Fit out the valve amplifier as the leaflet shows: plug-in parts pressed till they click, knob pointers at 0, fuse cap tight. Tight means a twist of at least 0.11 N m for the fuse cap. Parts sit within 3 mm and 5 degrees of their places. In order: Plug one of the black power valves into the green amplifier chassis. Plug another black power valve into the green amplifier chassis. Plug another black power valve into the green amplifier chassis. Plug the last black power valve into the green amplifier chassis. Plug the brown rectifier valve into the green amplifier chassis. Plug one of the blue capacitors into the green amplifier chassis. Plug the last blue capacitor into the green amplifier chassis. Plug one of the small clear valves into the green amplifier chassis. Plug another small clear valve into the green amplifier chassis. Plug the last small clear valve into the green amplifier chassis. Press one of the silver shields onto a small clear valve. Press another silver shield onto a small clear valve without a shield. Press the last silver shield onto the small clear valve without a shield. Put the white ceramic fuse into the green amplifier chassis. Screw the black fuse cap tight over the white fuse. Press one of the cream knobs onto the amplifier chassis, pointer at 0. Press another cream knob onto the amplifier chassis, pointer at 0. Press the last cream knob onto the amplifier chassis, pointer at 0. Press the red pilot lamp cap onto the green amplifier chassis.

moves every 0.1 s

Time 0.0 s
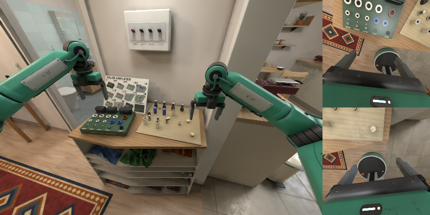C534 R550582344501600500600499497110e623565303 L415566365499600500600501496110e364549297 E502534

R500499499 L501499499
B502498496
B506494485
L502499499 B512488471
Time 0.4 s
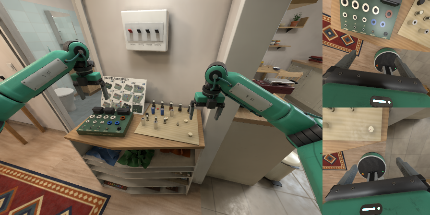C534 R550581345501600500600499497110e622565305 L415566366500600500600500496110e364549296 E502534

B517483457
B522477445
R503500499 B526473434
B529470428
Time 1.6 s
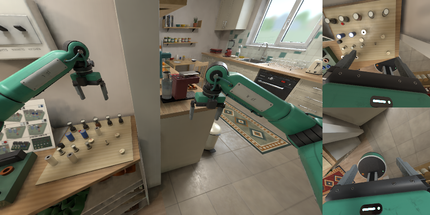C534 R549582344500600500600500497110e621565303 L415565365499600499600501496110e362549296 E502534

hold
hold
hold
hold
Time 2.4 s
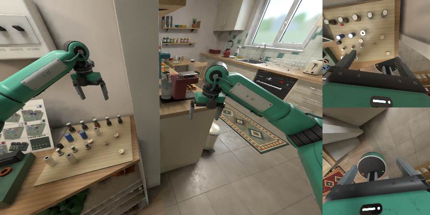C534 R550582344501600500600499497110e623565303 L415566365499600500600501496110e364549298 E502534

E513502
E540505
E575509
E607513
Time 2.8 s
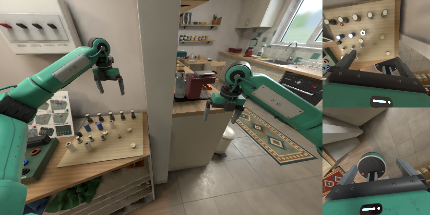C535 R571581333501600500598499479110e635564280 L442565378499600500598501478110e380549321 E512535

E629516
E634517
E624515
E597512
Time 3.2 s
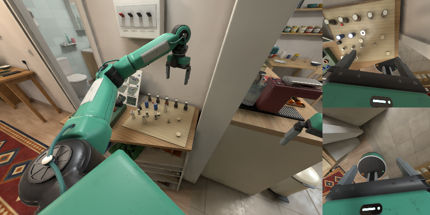C539 R617579281501600500573499431110e645563202 L530563386499600500572501431110e447547369 E543539

E560507
hold
hold
hold
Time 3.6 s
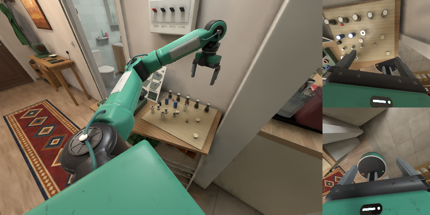C540 R624579263501600500562499421110e640562181 L554563380499600500561501421110e469546375 E552540

hold
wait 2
L496504501500498500460e496498500
L493510504500494499460e488495500
L489515507500485499460e483493500
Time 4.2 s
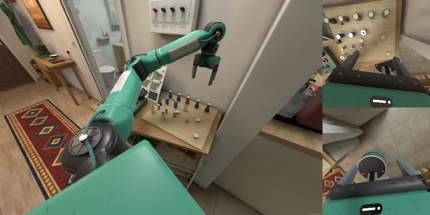C540 R624579263500600500562499421110e640562180 L553565381500600500564500423084e467545375 E552540

L487518508500477499464e480490499
L487519509500470500500e482493499
L487519510500467500500e484499499
L489518509500466500500
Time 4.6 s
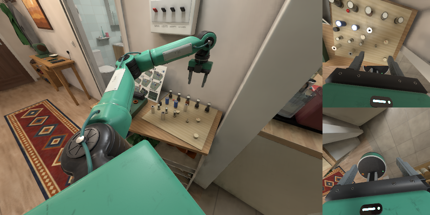C540 R625579263501600500562499421110e640562181 L548573385500600500589500454055e458543375 E552540

L489517509500465500500
L490515509500465500500
L490514509500465500500
L491513508500466500500
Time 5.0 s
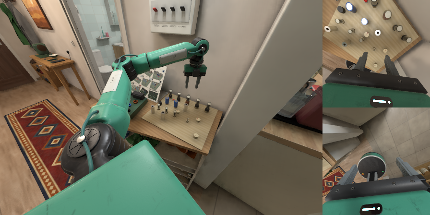C540 R625578263501600500562499421110e640562181 L544580389500600500600500503048e454545375 E552540

L492513507500466500500
L493511507500466500500
L493511508500465499500
L493510508500465499500e496502500
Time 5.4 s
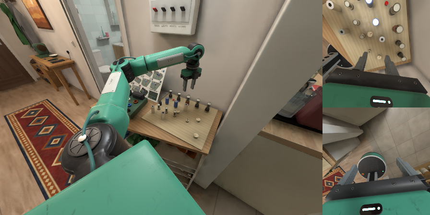C540 R625578263501600500562499421110e640562181 L541585393500600500586500550048e451548375 E552540

L493510508500466500500e498500500
L494509507500466500500
L495509507500466500500
L495509507500465500500
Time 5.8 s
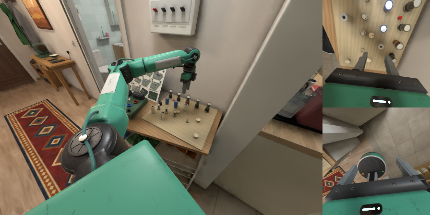C540 R625579263501600500562499421110e640562180 L539590397500600500552500586048e448549374 E552540

L495508508500465500500
L495508508500466500500
L495507508500466500500
L496507507500465500500
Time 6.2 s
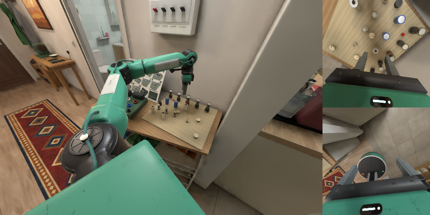C540 R625579263501600500562499421110e640562180 L537594400500600500504500600048e447551374 E552540

L496507507500465500500e501498500
L496507508500466500500e501499500
L496505508501466500500
L497506508500465500500
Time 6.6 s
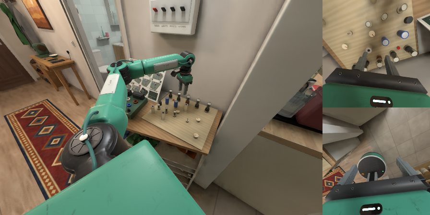C540 R625578263501600500562499421110e640562181 L535597404500600500455500589048e447550374 E552540

L497506508500465500500
L497505508500466500500
L498505508500466500500
L498505508500466500500
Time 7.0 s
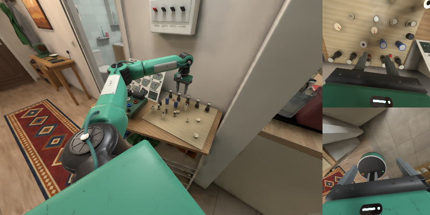C540 R625578263501600500562499421110e640562181 L534600408500600500418500557048e447552374 E552540

L498505508500465500500
L498504509500465500500e506498501
L498504510500466500500
L499504509500466500500
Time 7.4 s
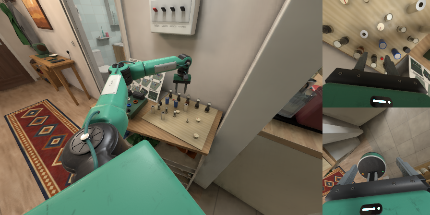C540 R625578263501600500562499421110e640562180 L534602413500600500401500510048e448552374 E552540

L499505509500465500500
L500503510500465500500
L500503511500466500500
L500503511500466500500
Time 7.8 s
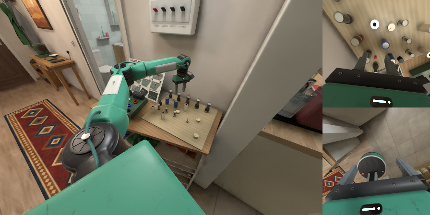C540 R625578263501600500562499421110e640562180 L534605417500600500408500461048e450553375 E552540

L500503511500466500500
L500502512500465500500
L501502513500466500500
L502501514500466500500
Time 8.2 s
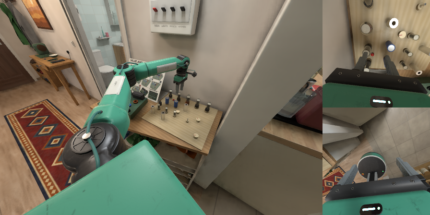C540 R625578263501600500562499421110e640562180 L534606423500600499438500421048e453554375 E552540

L503501515500467500500e516497501
L503501516501471501500
L504500516501478500500
L503503512500488500500
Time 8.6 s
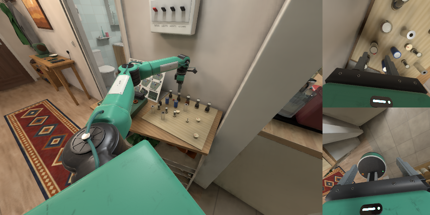C540 R625578263501600500562499421110e640562180 L535607430500600500475500403048e459553376 E552540

L502506507500496500500
L500504502
hold
hold
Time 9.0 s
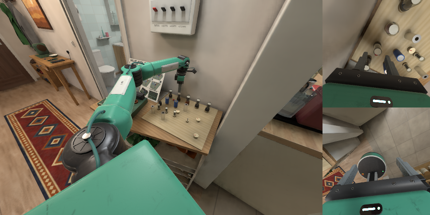C540 R624578263501600500562499421110e640562180 L536609432500600500479500402048e461553375 E552540

hold
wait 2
L500498498
L501497497
hold
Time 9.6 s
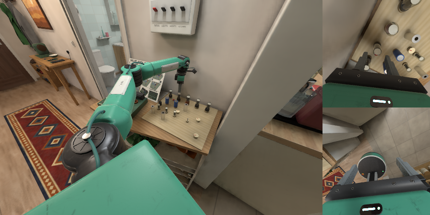C540 R625578263501600500562499421110e640562180 L536609432500600500479500402048e461553376 E552540

hold
hold
L500504497
L500510496
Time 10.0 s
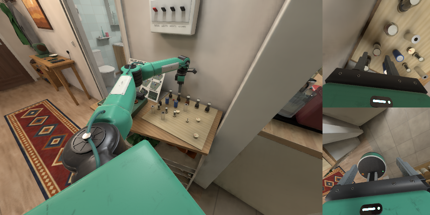C540 R625578263501600500562499421110e640562180 L536610432500600500479500402048e461553376 E552540

L500518496
L500524497
L499527498
L499524499
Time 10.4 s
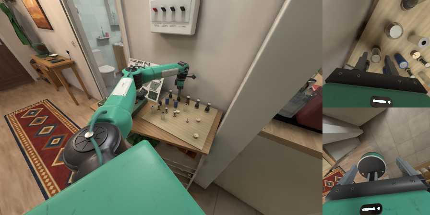C540 R625578263501600500562499421110e640562180 L536621431500600500479500402048e460557376 E552540

L499517499
L500511499
L500506498
L500502498
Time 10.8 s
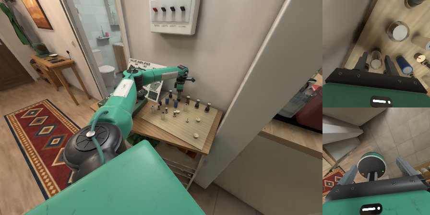C540 R625578263501600500562499421110e640562180 L536625431500600500479500402048e461559376 E552540

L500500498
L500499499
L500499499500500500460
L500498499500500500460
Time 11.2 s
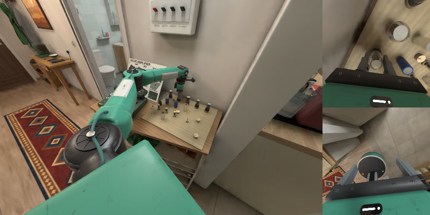C540 R625578263501600500562499421110e640562180 L536626431500600500479500402029e461560376 E552540

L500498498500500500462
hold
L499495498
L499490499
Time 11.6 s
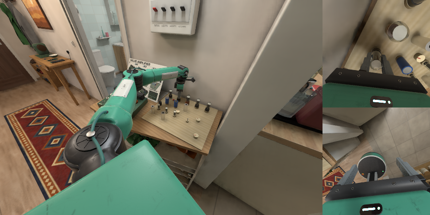C540 R625578263501600500562499421110e640562180 L536625431500600500479500402028e461559376 E552540

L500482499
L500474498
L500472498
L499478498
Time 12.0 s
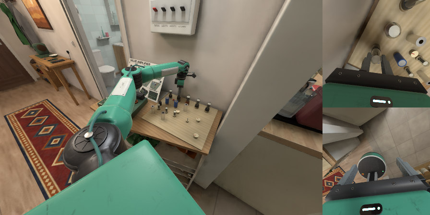C540 R625578263501600500562499421110e640562180 L536615431500600500479500402027e460556376 E552540

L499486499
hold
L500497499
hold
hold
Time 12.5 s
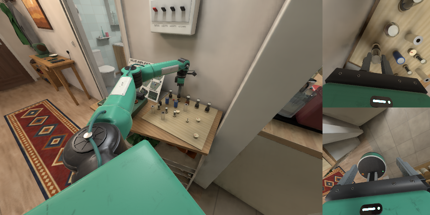C540 R625578263501600500562499421110e640562180 L536613431500600500479500402027e460555376 E552540

L497491498
L493483497
L479473494
L464468491500499500500
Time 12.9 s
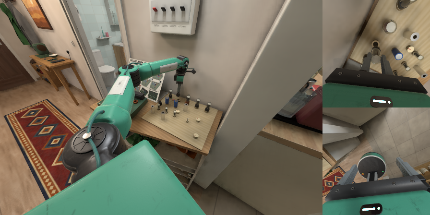C540 R624578263500600500562499421110e640562180 L532608430500600500479500402027e456553375 E552540

L450468489
L441473489500498500500
L436478490
L435483491499498500500e448498483
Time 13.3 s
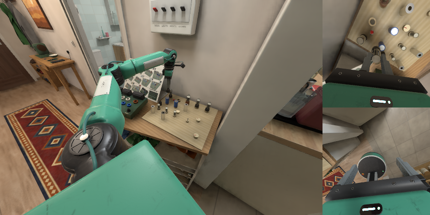C540 R625578263501600500562499421110e640562180 L510597427500600501481501402027e434552371 E552540

L434486492499497500500
L433489493
L432492496500498501500
L432494498500497501500
